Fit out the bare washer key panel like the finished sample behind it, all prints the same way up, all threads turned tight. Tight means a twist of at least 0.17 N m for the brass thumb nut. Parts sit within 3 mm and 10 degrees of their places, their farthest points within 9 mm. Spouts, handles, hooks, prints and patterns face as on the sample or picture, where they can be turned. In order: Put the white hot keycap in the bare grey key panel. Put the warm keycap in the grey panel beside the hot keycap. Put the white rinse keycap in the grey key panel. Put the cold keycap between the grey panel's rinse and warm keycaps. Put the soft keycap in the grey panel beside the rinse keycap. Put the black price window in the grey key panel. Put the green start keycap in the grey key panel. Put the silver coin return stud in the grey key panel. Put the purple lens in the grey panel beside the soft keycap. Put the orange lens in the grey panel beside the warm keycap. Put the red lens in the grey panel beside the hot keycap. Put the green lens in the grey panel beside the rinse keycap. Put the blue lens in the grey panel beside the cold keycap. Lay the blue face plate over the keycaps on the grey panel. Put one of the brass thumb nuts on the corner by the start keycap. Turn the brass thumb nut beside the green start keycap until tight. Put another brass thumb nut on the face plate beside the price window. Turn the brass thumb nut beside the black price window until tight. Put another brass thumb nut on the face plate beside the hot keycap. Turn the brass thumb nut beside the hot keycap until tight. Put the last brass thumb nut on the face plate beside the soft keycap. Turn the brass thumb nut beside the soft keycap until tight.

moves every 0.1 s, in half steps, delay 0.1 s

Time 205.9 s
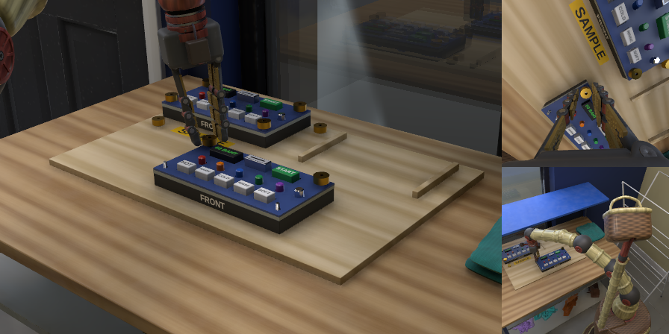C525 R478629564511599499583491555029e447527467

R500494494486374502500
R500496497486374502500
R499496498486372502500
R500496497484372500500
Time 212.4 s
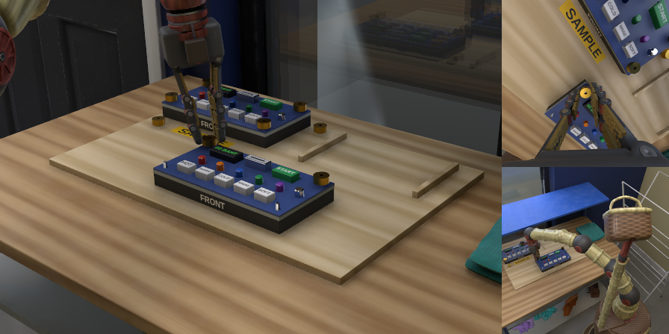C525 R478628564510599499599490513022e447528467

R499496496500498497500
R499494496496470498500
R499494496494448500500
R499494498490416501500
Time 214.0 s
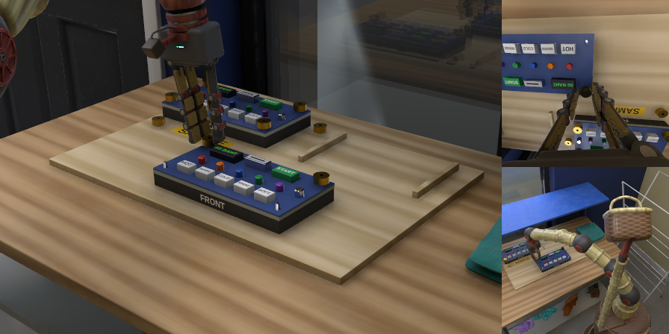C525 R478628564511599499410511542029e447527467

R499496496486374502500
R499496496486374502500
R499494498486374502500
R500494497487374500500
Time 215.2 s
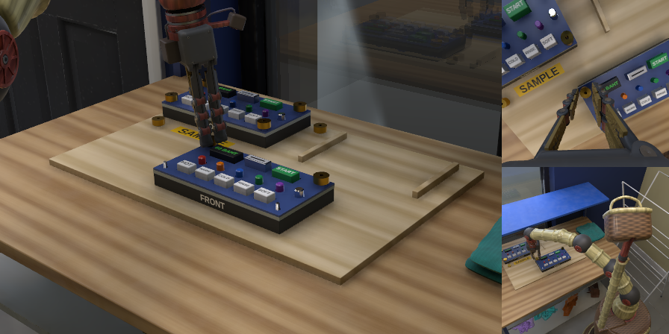C525 R478628564511599499559492419029e447526467

R500496497493434501500
R500498497496466501500
hold
hold
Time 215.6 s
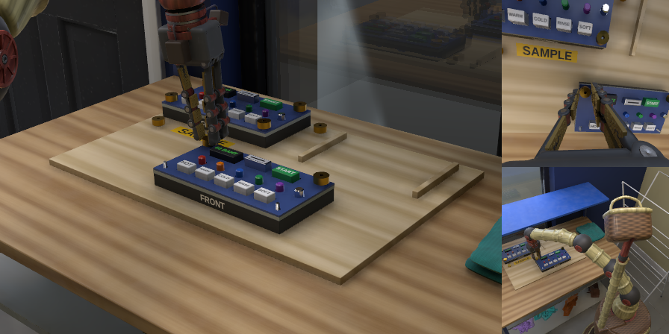C525 R478628564511599499586490450023e447526467

hold
R503502495
hold
hold
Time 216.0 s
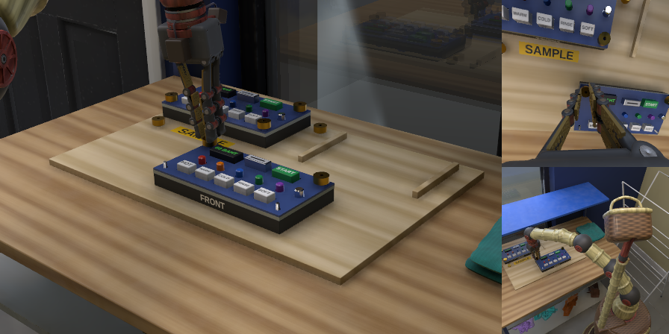C525 R478627564511599499586490450016e447526467

R502504496499500498513
hold
hold
R500504494500502500500
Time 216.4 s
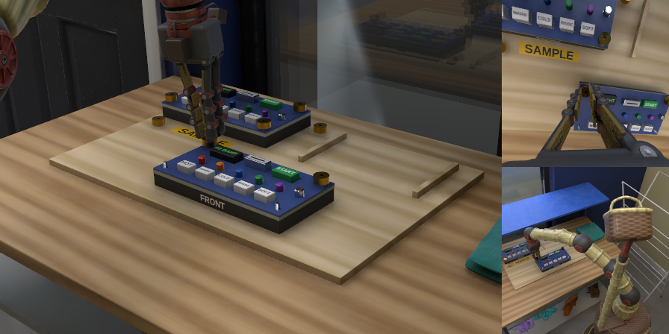C525 R478627564511599499586490451019e447526467

hold
hold
R499498496
R499492496
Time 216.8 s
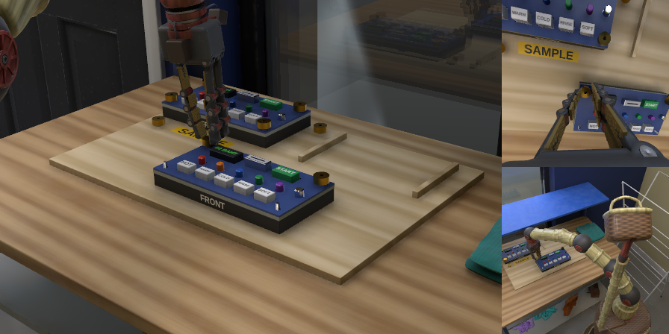C525 R478627564511599499586490451029e447526467

R499488496
hold
hold
R500496497
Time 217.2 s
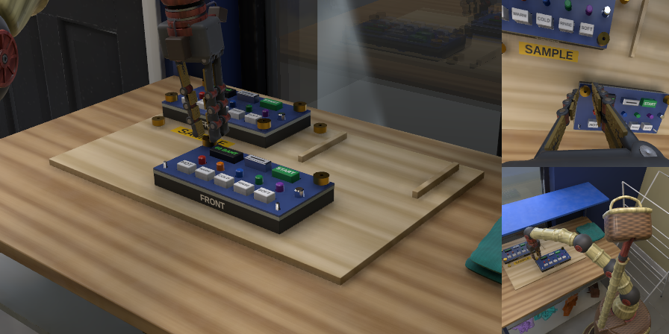C525 R478626564511599499586490450029e447526467

hold
hold
hold
R500500497
R500506497
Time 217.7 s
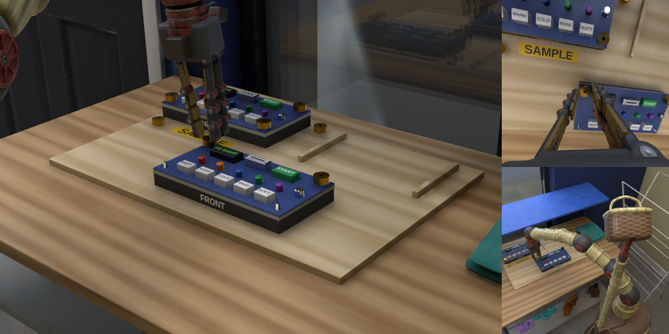C525 R478627564511599499586490450029e447526467

R500508497
R499504496
hold
hold
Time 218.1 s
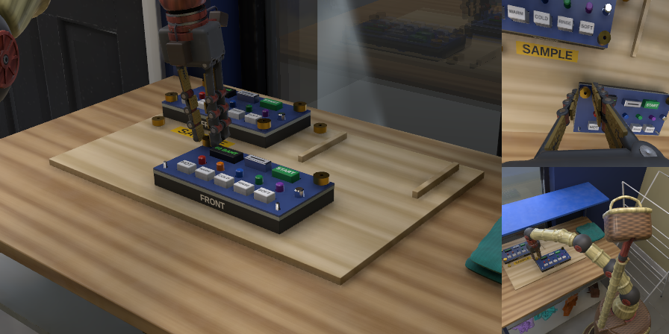C525 R478628564511599499586490450029e447526467

R499496498
R499496498502500499487
hold
hold
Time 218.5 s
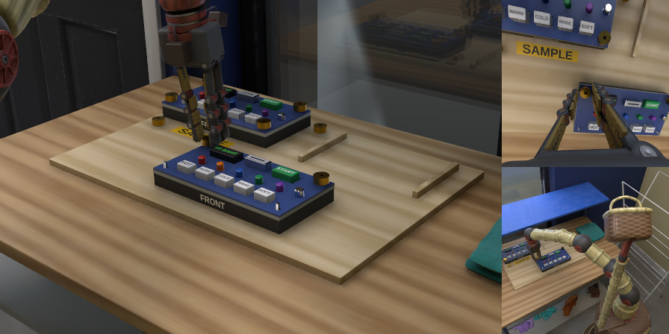C525 R478628564512599499586490450029e447526467

hold
R500498497
hold
hold
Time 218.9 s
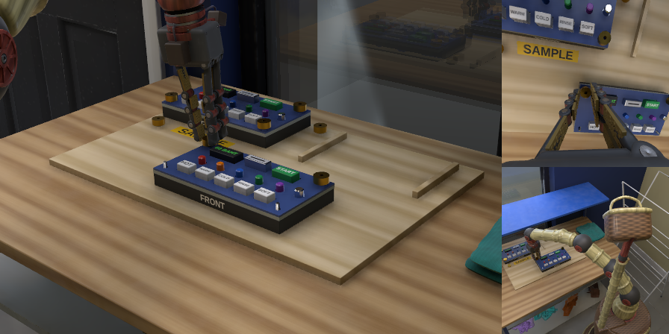C525 R478628564512599499586490450023e447526467

hold
R500498497500500500492
hold
hold
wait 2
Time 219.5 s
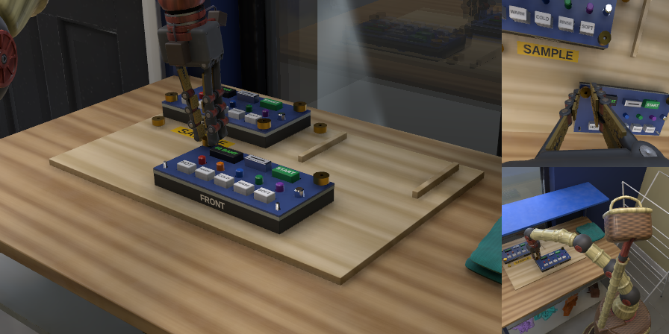C525 R478628564511599499586490450022e447526467

hold
hold
R502498496503524500500
R502498496506550500500
R502498496510586499500
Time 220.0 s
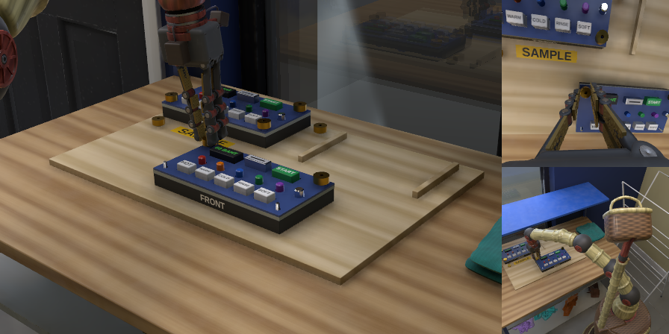C525 R478628564511599499577491437022e447526467

R502498496513610497500
R500496494514626498500
R499496496516628500500
R499496496516628500500
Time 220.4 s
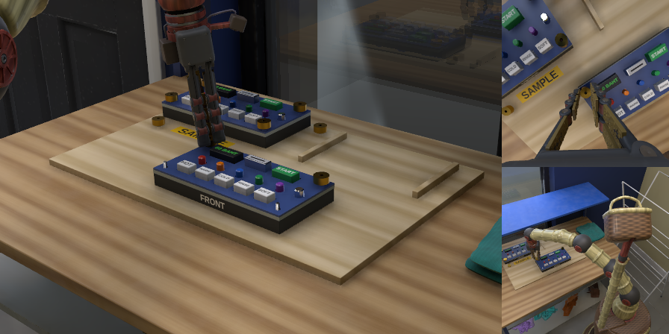C525 R478629564511599499508498400022e447526467

R499496496514628498500
R499496496514630498500
R499496496516630497500
R499494496517628498500
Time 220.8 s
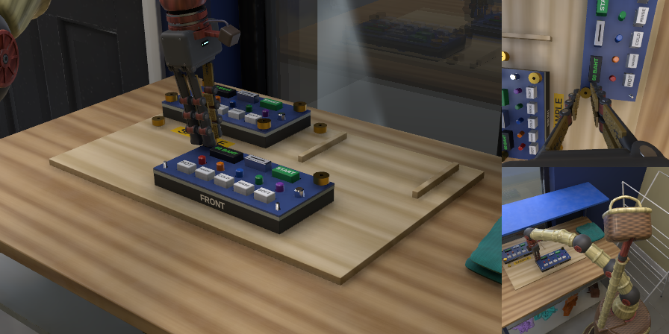C525 R478629564511599498428507431022e447527468

R499494496517628498500
R499494496517628498500
R497494497514630498500
R497494497514630498500
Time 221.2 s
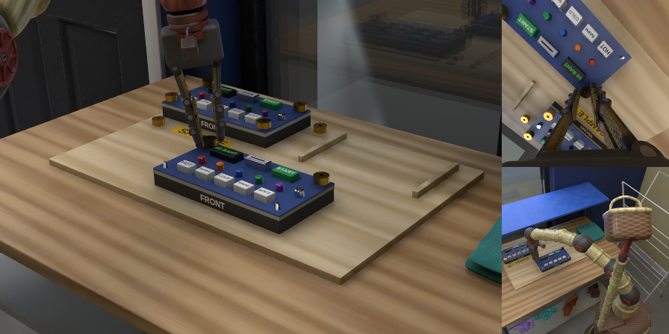C525 R478629564511599499401511513022e447527467

R497494497514628498500
R497494497516626497500
R499496498517628498500
R499496498517628498500
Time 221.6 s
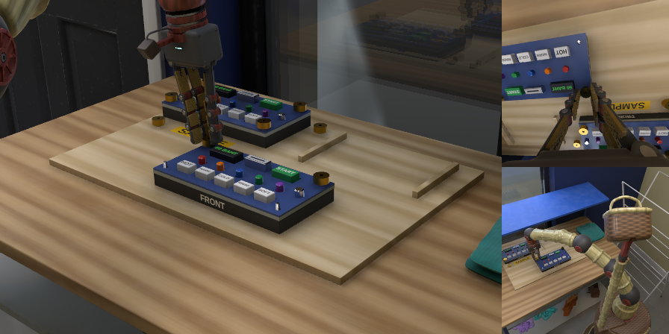C525 R478629564512599498448507585022e447527467

R499496498517628498500
R499496498517628498500
R499496498517628498500
R500496497517626498500
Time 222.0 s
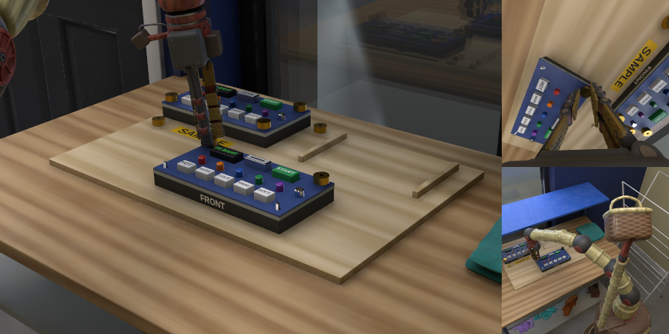C525 R478629564511599498534498594022e447528467

R500494497517626498500
R500494497519628497500
R500496497516624497510
R500496497513598497507
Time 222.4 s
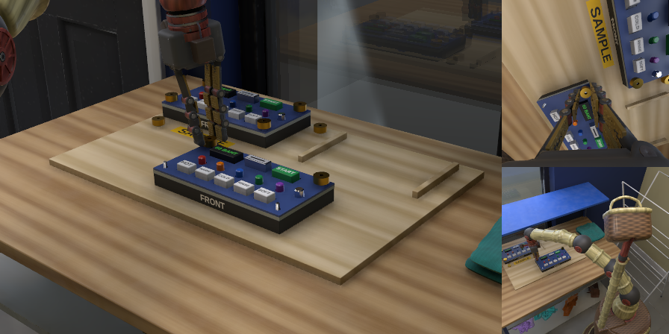C525 R478629564510599499590491544022e447528467

R500496497509566498500
R500496497506528498500
R500496497502498499500
R497494497497470500500
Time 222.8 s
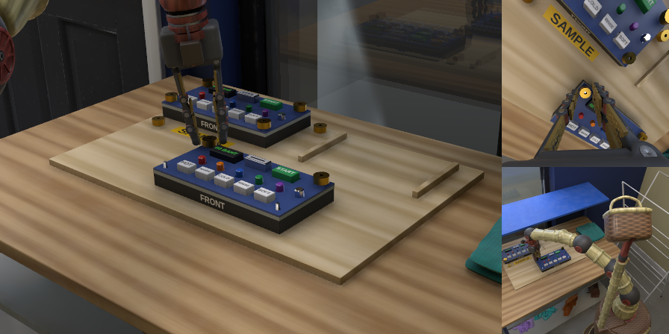C525 R478629564511599499599489508030e447527467

R497494497494448500500
R497494497490420501500
R500496497487398500500
R500496497487388500500
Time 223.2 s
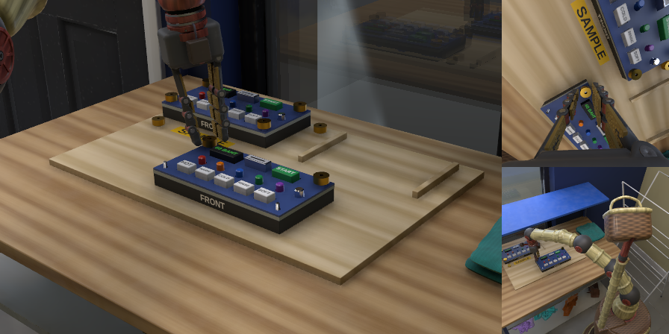C525 R478628564511599499583491555029e447527467

R500498497487386500500
R500496497487384500500
R500496497486384502500
R500496497486384502500
